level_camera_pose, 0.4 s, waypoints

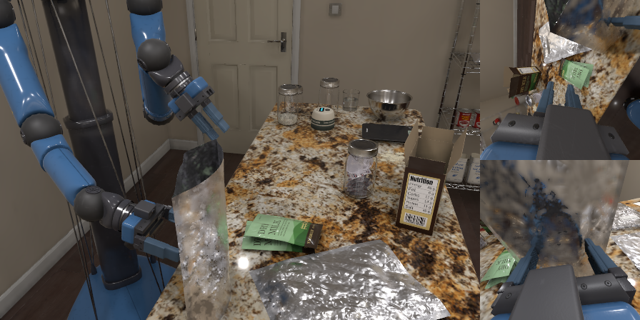R -130 517 672, 93 21 -30, -31 0 -95, 94. L -62 362 871, 62 76 -21, -74 65 16, 26. Camera 1601, -1 45 89, 100 3 0
R468629418593521470469500405094 L485590468562576479426565516026

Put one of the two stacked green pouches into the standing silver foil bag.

L490629482573565478438576517029
